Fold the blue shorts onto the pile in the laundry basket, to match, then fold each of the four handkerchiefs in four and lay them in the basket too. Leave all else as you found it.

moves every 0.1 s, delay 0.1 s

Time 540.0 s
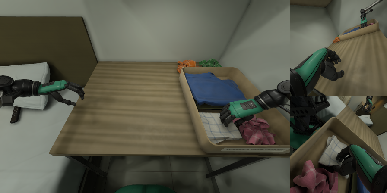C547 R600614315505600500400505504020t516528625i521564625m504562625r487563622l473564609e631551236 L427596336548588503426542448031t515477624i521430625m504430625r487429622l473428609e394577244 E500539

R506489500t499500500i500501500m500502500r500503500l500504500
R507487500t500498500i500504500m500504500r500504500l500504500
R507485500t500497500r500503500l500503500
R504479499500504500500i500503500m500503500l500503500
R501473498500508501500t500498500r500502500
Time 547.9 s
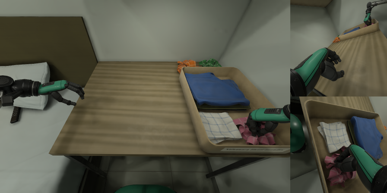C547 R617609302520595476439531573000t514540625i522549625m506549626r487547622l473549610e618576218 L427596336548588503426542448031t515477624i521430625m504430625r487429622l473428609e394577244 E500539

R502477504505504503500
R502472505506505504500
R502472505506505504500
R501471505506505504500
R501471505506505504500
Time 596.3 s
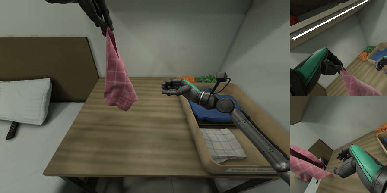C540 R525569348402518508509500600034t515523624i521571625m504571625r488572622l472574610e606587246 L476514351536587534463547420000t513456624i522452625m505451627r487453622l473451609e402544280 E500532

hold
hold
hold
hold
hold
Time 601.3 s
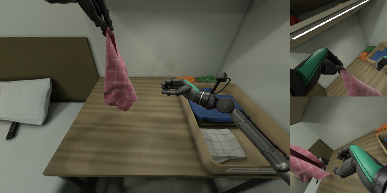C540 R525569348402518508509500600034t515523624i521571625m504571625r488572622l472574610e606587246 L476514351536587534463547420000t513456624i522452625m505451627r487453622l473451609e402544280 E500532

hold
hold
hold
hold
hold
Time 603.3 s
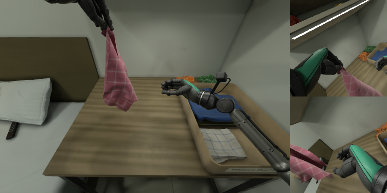C540 R525569348402518508509500600034t515523624i521571625m504571625r488572622l472574610e606587246 L476514351536587534463547420000t513456624i522452625m505451627r487453622l473451609e402544280 E500532

hold
hold
hold
hold
hold
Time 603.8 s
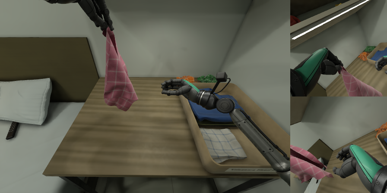C540 R525569348402518508509500600034t515523624i521571625m504571625r488572622l472574610e606587246 L476514351536587534463547420000t513456624i522452625m505451627r487453622l473451609e402544280 E500532

hold
hold
hold
hold
hold
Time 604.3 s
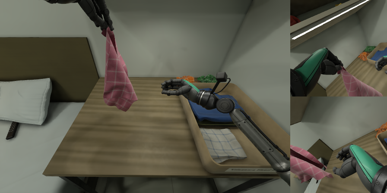C540 R525569348402518508509500600034t515523624i521571625m504571625r488572622l472574610e606587246 L476514351536587534463547420000t513456624i522452625m505451627r487453622l473451609e402544280 E500532

hold
hold
hold
hold
hold
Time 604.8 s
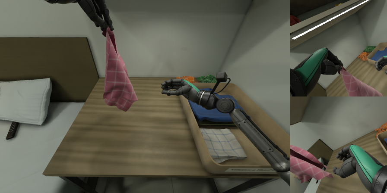C540 R525569348402518508509500600034t515523624i521571625m504571625r488572622l472574610e606587246 L476514351536587534463547420000t513456624i522452625m505451627r487453622l473451609e402544280 E500532

hold
hold
hold
hold
hold
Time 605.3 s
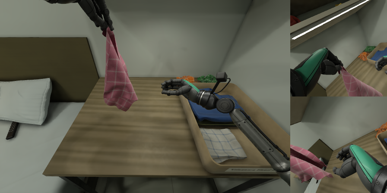C540 R525569348402518508509500600034t515523624i521571625m504571625r488572622l472574610e606587246 L476514351536587534463547420000t513456624i522452625m505451627r487453622l473451609e402544280 E500532

hold
hold
hold
hold
hold
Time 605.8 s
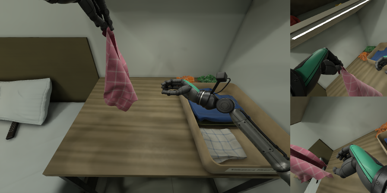C540 R525569348402518508509500600034t515523624i521571625m504571625r488572622l472574610e606587246 L476514351536587534463547420000t513456624i522452625m505451627r487453622l473451609e402544280 E500532

hold
hold
hold
hold
hold
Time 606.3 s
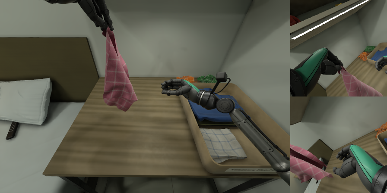C540 R525569348402518508509500600034t515523624i521571625m504571625r488572622l472574610e606587246 L476514351536587534463547420000t513456624i522452625m505451627r487453622l473451609e402544280 E500532

hold
hold
hold
R493508506500500502500
R485516513500499504500
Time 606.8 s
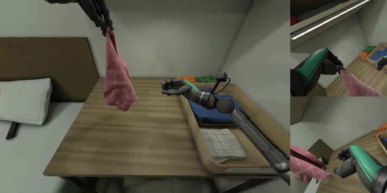C540 R525569348402518508509500600034t515523624i521571625m504571625r488572622l472574610e606587246 L476514351536587534463547420000t513456624i522452625m505451627r487453622l473451609e402544280 E500532

R481520516500499505500
R481521516500499505500
R481521515500499505500
R482520515501499505500
R482520515501499504500
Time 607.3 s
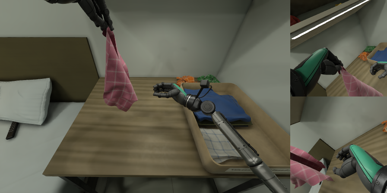C540 R515579355401509506506500600034t515523624i521571625m504571625r488572622l472574610e595593252 L476514351536587534463547420000t513456624i522452625m505451627r487453622l473451609e402544280 E500532

R483518514500500504500
R489512509
R496504503
R500500500500500500500
hold
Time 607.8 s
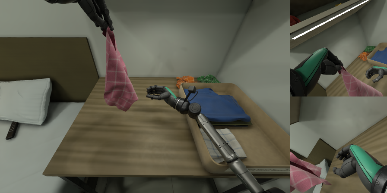C540 R508586361400503505505500600034t515523624i521571625m504571625r488572622l472574610e585597255 L476514351536587534463547420000t513456624i522452625m505451627r487453622l473451609e402544280 E500532

hold
hold
hold
hold
hold
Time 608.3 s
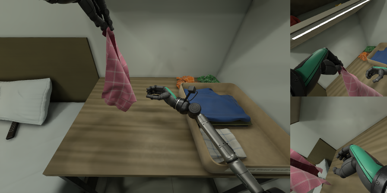C540 R508586361400503505505500600034t515523624i521571625m504571625r488572622l472574610e585597255 L476514351536587534463547420000t513456624i522452625m505451627r487453622l473451609e402544280 E500532

hold
hold
hold
hold
hold
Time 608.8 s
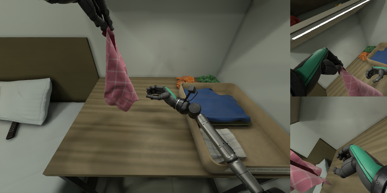C540 R508586361400503505505500600034t515523624i521571625m504571625r488572622l472574610e585597255 L476514351536587534463547420000t513456624i522452625m505451627r487453622l473451609e402544280 E500532

hold
hold
hold
hold
hold
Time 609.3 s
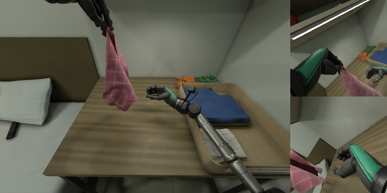C540 R508586361400503505505500600034t515523624i521571625m504571625r488572622l472574610e585597255 L476514351536587534463547420000t513456624i522452625m505451627r487453622l473451609e402544280 E500532

hold
hold
hold
hold
hold
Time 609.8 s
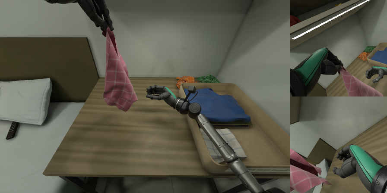C540 R509586361400503505505500600034t515523624i521571625m504571625r488572622l472574610e585597255 L476514351536587534463547420000t513456624i522452625m505451627r487453622l473451609e402544280 E500532

hold
hold
hold
hold
hold
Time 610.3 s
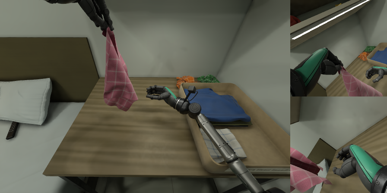C540 R509586361400503505505500600034t515523624i521571625m504571625r488572622l472574610e585597255 L476514351536587534463547420000t513456624i522452625m505451627r487453622l473451609e402544280 E500532

hold
hold
hold
hold
hold
hold
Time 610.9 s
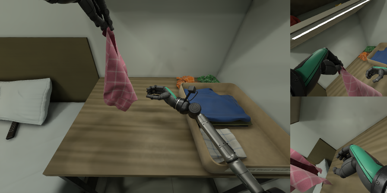C540 R509586361400503505505500600034t515523624i521571625m504571625r488572622l472574610e585597255 L476514351536587534463547420000t513456624i522452625m505451627r487453622l473451609e402544280 E500532

hold
hold
hold
hold
hold
R499499499500501500500
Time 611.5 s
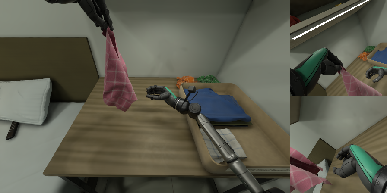C540 R509586361400503505505500600034t515523624i521571625m504571625r488572622l472574610e585597255 L476514351536587534463547420000t513456624i522452625m505451627r487453622l473451609e402544280 E500532

R491495496500504499500
R482490491500507498500
R476486487500508498500
R475484486500508499500
R475484487500508499500
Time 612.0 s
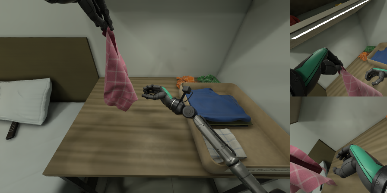C540 R502582358401506513513500599034t515523624i521571625m504571625r488572622l472574610e586597254 L476514351536587534462547420000t513456624i522452625m505451627r487453622l473451609e402544280 E500532

R477486489500508499500e461517484
R480492496500506499500e475508494
R482498502e489501505
R483501505e495497510
R483502505e496497510
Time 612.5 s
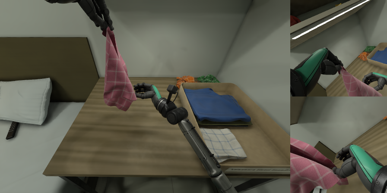C540 R491577355403507524524500597034t515523624i521571625m504571625r488572622l472574610e572603249 L476513351536587534463547420000t513456624i522452625m505451627r487453622l473451609e402544280 E500532

R483501504e494497510
R483501503e491498508
R490500502
hold
R500500500
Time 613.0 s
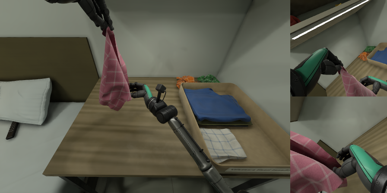C540 R483578357403507524524500597034t515523624i521571625m504571625r488572622l472574610e569601254 L476514351536587534463547420000t513456624i522452625m505451627r487453622l473451609e402544280 E500532

hold
hold
hold
hold
hold
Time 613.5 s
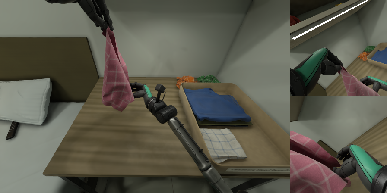C540 R483578357403507524524500597034t515523624i521571625m504571625r488572622l472574610e568601254 L476514351536587534463547420000t513456624i522452625m505451627r487453622l473451609e402544280 E500532

hold
hold
hold
hold
hold
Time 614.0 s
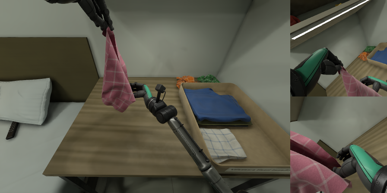C540 R483578357403507524524500597034t515523624i521571625m504571625r488572622l472574610e568601254 L476514351536587534463547420000t513456624i522452625m505451627r487453622l473451609e402544280 E500532

hold
hold
hold
hold
hold
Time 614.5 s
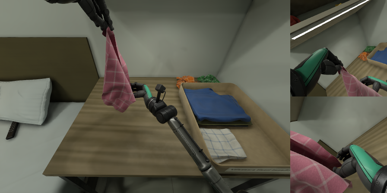C540 R483578357403507524524500597034t515523624i521571625m504571625r488572622l472574610e568601254 L476514351536587534463547420000t513456624i522452625m505451627r487453622l473451609e402544280 E500532

hold
hold
hold
hold
hold
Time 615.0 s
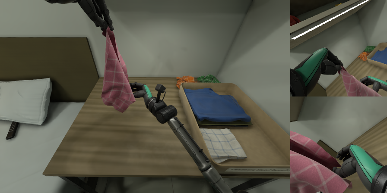C540 R483578357403507524524500597034t515523624i521571625m504571625r488572622l472574610e568601254 L476514351536587534463547420000t513456624i522452625m505451627r487453622l473451609e402544280 E500532

hold
hold
hold
hold
hold
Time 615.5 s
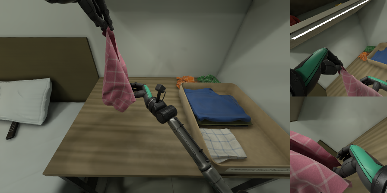C540 R483578357403507524524500597034t515523624i521571625m504571625r488572622l472574610e568601254 L476514351536587534463547420000t513456624i522452625m505451627r487453622l473451609e402544280 E500532

hold
hold
hold
hold
hold
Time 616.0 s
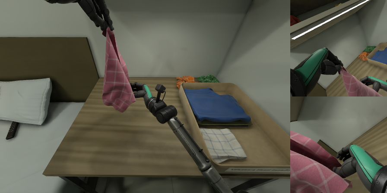C540 R483578357403507524524500597034t515523624i521571625m504571625r488572622l472574610e568601254 L476514351536587534463547420000t513456624i522452625m505451627r487453622l473451609e402544280 E500532

hold
hold
hold
hold
hold
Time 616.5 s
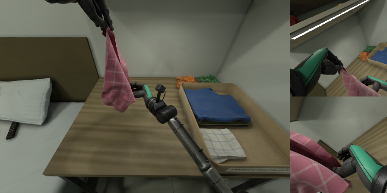C540 R483578357403507524524500597034t515523624i521571625m504571625r488572622l472574610e568601254 L476514351536587534463547420000t513456624i522452625m505451627r487453622l473451609e402544280 E500532

hold
hold
hold
hold
hold
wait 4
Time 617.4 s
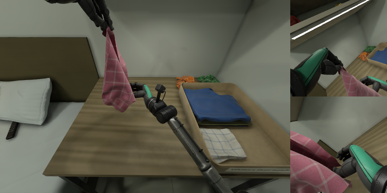C540 R483578357403507524524500597034t515523624i521571625m504571625r488572622l472574610e568601254 L476514351536587534463547420000t513456624i522452625m505451627r487453622l473451609e402544280 E500532

hold
R499500500t500502500i500498500m500498500r500497500l500498500
R498500500t500504500i500499500m500499500r500494500l500494500
R497500500t501515497i500493499m500496499
R497499500t500503500i500497500m500496500l500497500
R497499500t500502500i500496500m500496500r500495500l500494500
R498500500t499498502i500497501m500496501r500495500
